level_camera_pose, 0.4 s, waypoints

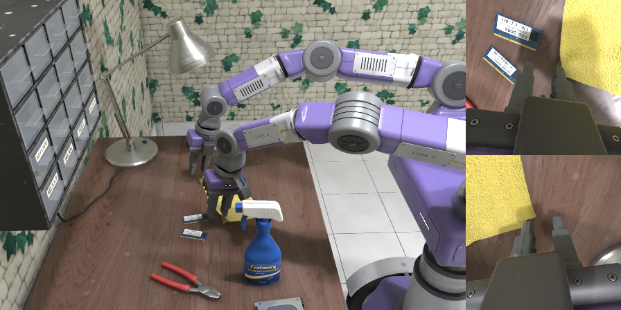R -117 785 1087, -24 97 -1, -92 -23 -32, 26. L -54 784 898, -21 98 2, 93 19 32, 26. Camera 1558, -1 56 83, 100 2 0
R471696522476597499408477468026 L486696474479598502593519532026

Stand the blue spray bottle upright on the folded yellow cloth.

R477693514482597482406478475035 L487686475479598501592519534035
